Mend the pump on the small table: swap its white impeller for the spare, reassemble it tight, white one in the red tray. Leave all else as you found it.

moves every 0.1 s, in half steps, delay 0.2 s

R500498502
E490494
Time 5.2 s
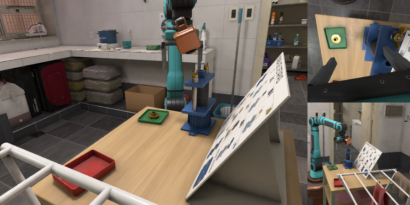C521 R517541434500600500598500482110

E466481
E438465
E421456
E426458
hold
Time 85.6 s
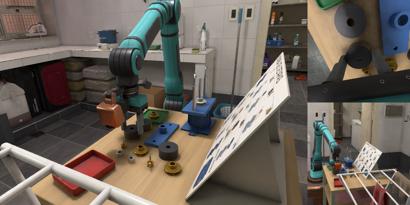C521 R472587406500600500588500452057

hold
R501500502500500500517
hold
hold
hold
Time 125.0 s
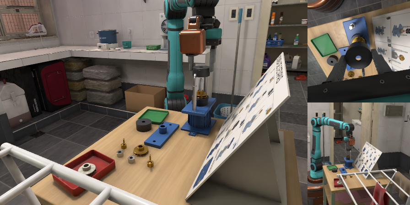C521 R532540422500600500588500452057

R499544503
R499538503
R499532503
R501534502
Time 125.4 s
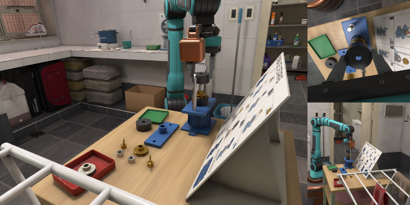C521 R532547422500600500588500452057

R501544502
R501550502
R498546501
R499532503
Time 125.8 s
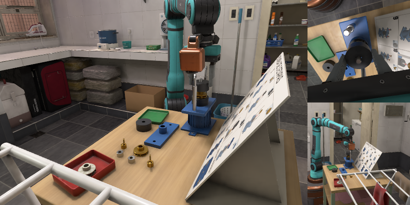C521 R532553422500600500588500452057

hold
R499502503
R499500503500500500500
hold
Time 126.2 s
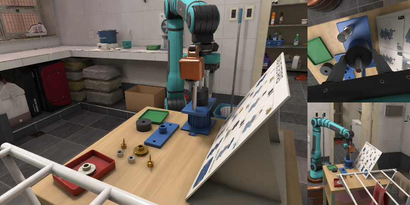C521 R532559422500600500588500452057

R498500501500500500517
hold
hold
hold
R501492502
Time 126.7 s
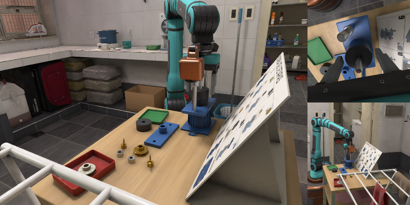C521 R532560422500600500588500452074

R501470502
R498440501
R488400495
R473376483500500500493
R445384462
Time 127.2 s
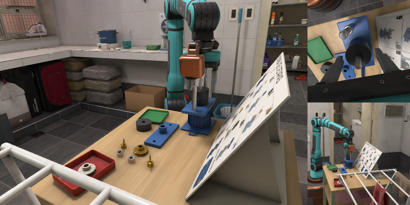C521 R532556422500600500588500452074

R419414440500500500486
R395466421
R383508411500500500486
R379546413
